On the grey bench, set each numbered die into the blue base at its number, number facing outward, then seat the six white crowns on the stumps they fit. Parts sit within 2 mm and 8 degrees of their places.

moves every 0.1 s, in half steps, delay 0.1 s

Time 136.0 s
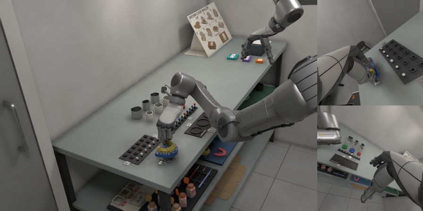C529 R589634578500600500428500570104t509490633i525612635m507613635r489613631e688583594 L493693534499600498556502583009t516467634i516431636m507452576r489456570e552649480

L480476496500530500500i500502500m499501505r500500501e476512477
L472484498502534500500t500496499i501506498m500501503r500500499e464512468
L468494497502536500500t500499500i500502500m500500502r500500501e458510465
L468500497500538500500i500502500e455508462
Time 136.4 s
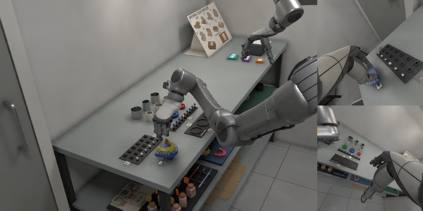C529 R589634578500600500428500570104t509490633i525612635m507613635r489613631e688583594 L488689534498600499572502569005t516465634i517435635m507453579r489456570e546652473

L472502498500538498500t500496499i501504499m500500499r500500499e459508463
L474502499502536498500t500500501i500499500m500500501r499500500
L474504499502536498500t500499500i500501500m500500501r499500500
L474506499502538498500t500496499i500504499m500500498r500500498
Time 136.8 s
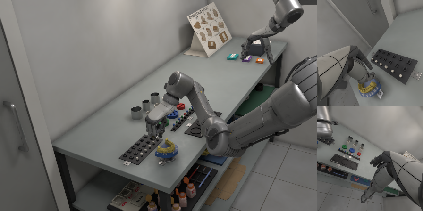C529 R589634578500600500428500570104t509490633i525612635m507613635r489613631e689583594 L482690534499600499588501547004t516464634i517436635m507453580r489456571e539655465

L472504496502538500500t500501500i500499500m500499500r501500500
L472506496502536500500t500502501m500500501
L472508498502536500500
L472510498502536498500r500500501
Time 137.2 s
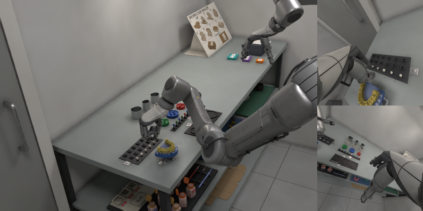C529 R589634578500600500428500570104t509490633i525612635m507613635r489613631e689583594 L476692534499600500598501522005t516465634i517435635m507453580r490456571e534657458

L474514497500536498500
L478518497500536500500e472500466
L482522498502534500500e482502470
L490524498502530498500e497508477
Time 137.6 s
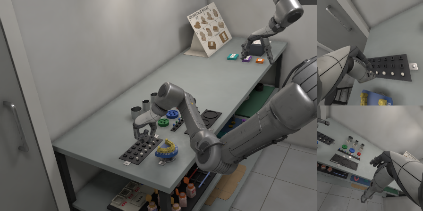C529 R589634578500600500428500570104t509490633i525612635m507613635r489613631e689583594 L471695534499600499600500495005t516465635i517435635m507453581r489457571e530657451

L499524496502520498500
L501522496
L498514498502502500500
L500508498
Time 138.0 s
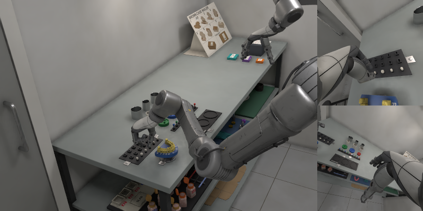C529 R589634578500600500428500570104t509490633i525612635m507613635r489613631e689583594 L470700534500600500599500483005t516465635i517435635m507453581r489457571e530659448

hold
L501498496
hold
hold
hold
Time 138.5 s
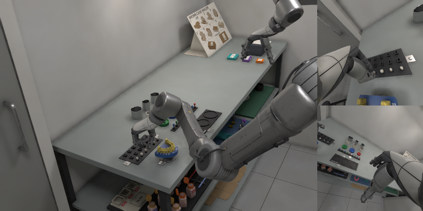C529 R589634578500600500428500570104t509490633i525612635m507613635r489613631e689583594 L470701534500600500599500483005t516465635i517435635m507453581r489457571e531659448

L500506498
L500512498
L500516498
L500514498
hold
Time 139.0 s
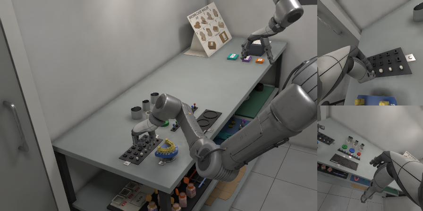C529 R589634578500600500428500570104t509490633i525612635m507613635r489613631e689583594 L470704534500600500599500483005t516465635i517435635m507453581r489457571e531659448

L501500496
hold
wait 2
Lt501495500i500502501
Lt501494500i500503501
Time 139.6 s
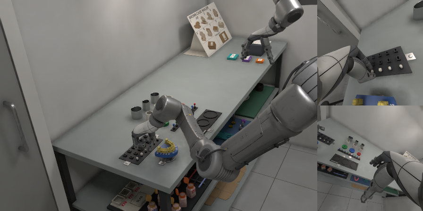C529 R589634578500600500428500570104t509490633i525612635m507613635r489613631e689583594 L470704534500600500599500483005t516465635i517435635m507453581r489457571e531660448

Lt501494500i500505500
Lt501494500i501507500
Lt500498499i500504499
Lt500498498m500500498r500500499
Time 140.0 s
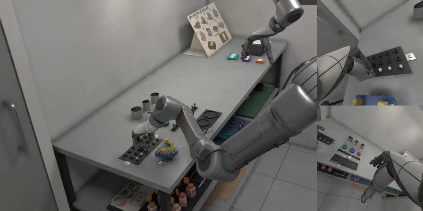C529 R589634578500600500428500570104t509490633i525612635m507613635r489613631e689583594 L470704534500600500599500483000t517460635i517438637m507453580r489457571e531660448

Lr500500498
Lt500497499m500500498
L500492498m500500498r500500498
L500478498
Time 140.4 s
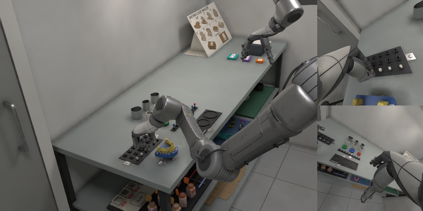C529 R589634578500600500428500570104t509490633i525612635m507613635r489613631e689583594 L470704534500600500599500483000t517461634i517439636m507453578r490456570e531660448

L500464498500508500500
L501456496500522500500
L504454493500532500500
L508456489500538500500
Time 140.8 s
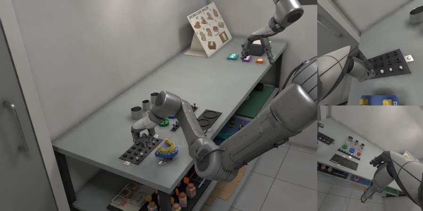C529 R589634578500600500428500570104t509490633i525612635m507613635r489613631e689583594 L470697534500600500596500473000t517461634i517439636m507453577r490456569e528659445

L513460486500540500500
L518464483500540500500e472492459
L524470481500538500500
L527478479500538498500
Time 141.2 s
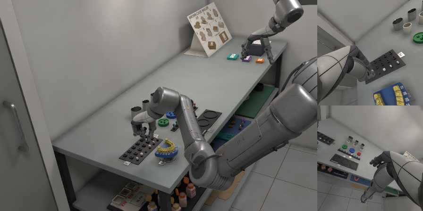C529 R589634578500600500428500570104t509490633i525612635m507613635r489613631e689583594 L473689532499600500585501447000t517461634i517439636m507453577r490456569e524658435

L529484477500540498500
L530488474500540498500
L532492474500540498500
L534494474500540498500
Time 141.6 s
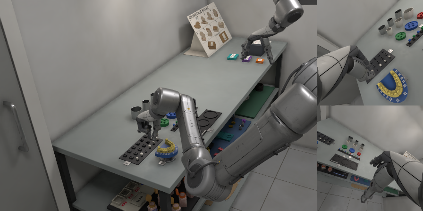C529 R589634578500600500428500570104t509490633i525612635m507613635r489613631e689583594 L480686528499600500566500425000t517461634i517439636m507453577r490456569e521658425

L534498472500538498500
L535500470500538498500
L534506472500536500500
L532512476500530500500
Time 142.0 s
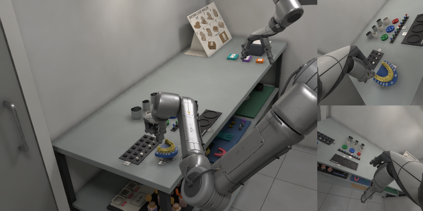C529 R589634578500600500428500570104t509490633i525612635m507613635r489613631e689583594 L487686522499600500543500410000t517461634i517439636m507453577r490456569e518657415

L524518481500520498500
L513520488500510498500
L505516495
L500508498
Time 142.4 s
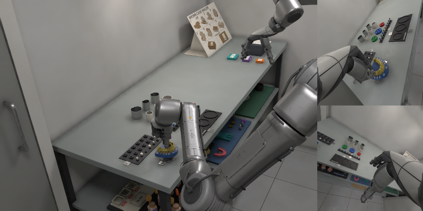C529 R589634578500600500428500570104t509490633i525612635m507613635r489613631e689583594 L491690519500600500531500405000t517461634i517439636m507453577r490456569e519657411

hold
hold
hold
hold
L500500498500492500500
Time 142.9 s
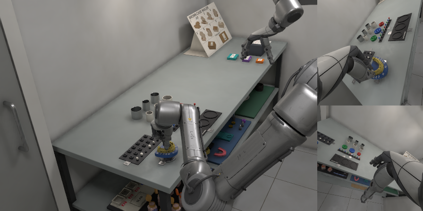C529 R589634578500600500428500570104t509490633i525612635m507613635r489613631e689583594 L491691519500600500531500405000t517461634i517439636m507453577r490456569e519657411

L500502498500486500500
L503504496500490500500
L503506496
L500506498
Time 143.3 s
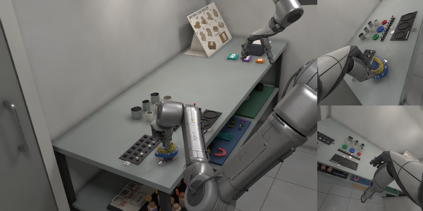C529 R589634578500600500428500570104t509490633i525612635m507613635r489613631e689583594 L491692519500600500537500407000t517461634i517439636m507453577r490456569e521659412

L500504498
L500504498
L500504498
L500502498
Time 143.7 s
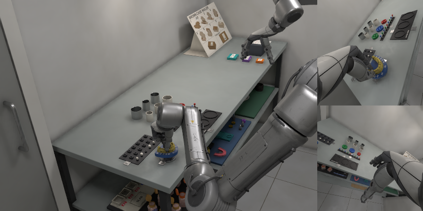C529 R589634578500600500428500570104t509490633i525612635m507613635r489613631e689583594 L491693519500600500537500407000t517461634i517439636m507453577r490456569e521659412

hold
hold
hold
hold
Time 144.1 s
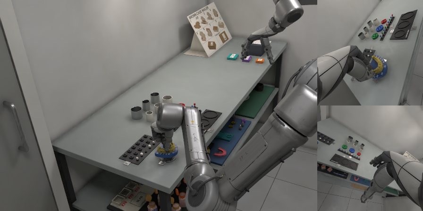C529 R589634578500600500428500570104t509490633i525612635m507613635r489613631e689583594 L491693519500600500537500407000t517461634i517439636m507453577r490456569e521659412

Lt500498500i500501500
Lt500499500i500500501
Lt500501500i500499500
hold
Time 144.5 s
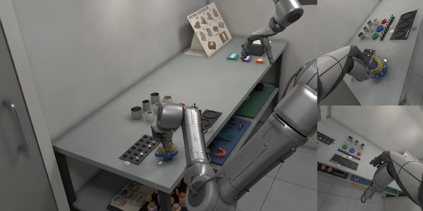C529 R589634578500600500428500570104t509490633i525612635m507613635r489613631e689583594 L491693519500600500537500407000t517461635i517438637m507453577r490456569e521659412

Lt500502500i500499499
Lt500502500i500498500
Lt499504500i499496500
hold
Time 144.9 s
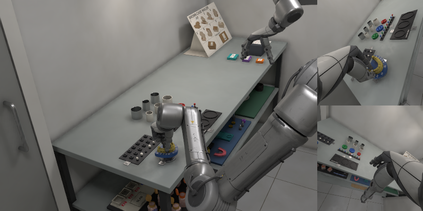C529 R589634578500600500428500570104t509490633i525612635m507613635r489613631e689583594 L491693519500600500537500407003t516464635i517436636m507453577r490456569e521659412

Lt500501500m500500501r500500501
Lm500500502r500500502
L500492498m500500502
L496482499
L486476499500492500500i500501500m500500501r500500501
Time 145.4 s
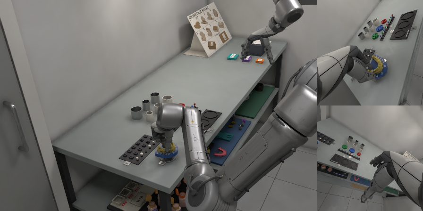C529 R589634578500600500428500570104t509490633i525612635m507613635r489613631e689583594 L491692519500600500537500407006t516465635i516433636m507453579r490456570e520659412

L473478501500480500500
L463486501500470500500
L459496502500466500500
L461502502500464500500
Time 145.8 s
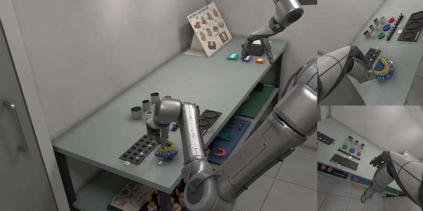C529 R589634578500600500428500570104t509490633i525612635m507613635r489613631e689583594 L485689520500600500551500414005t516465635i517434636m507453580r489457571e521659416

L463504502500462502500
L463504501500462502500
L465504501500462502500
L465506501500462502500
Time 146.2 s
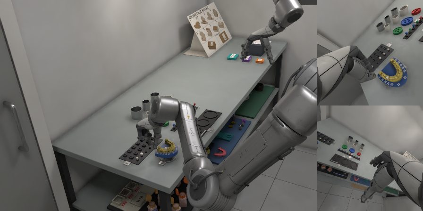C529 R589634578500600500428500570104t509490633i525612635m507613635r489613631e689583594 L477690520500600500572500431005t516465635i517434636m507453580r489457571e524661423

L465506501500462502500
L465508503500464500500e502496537
L463508501500464500500
L465512501500464502500
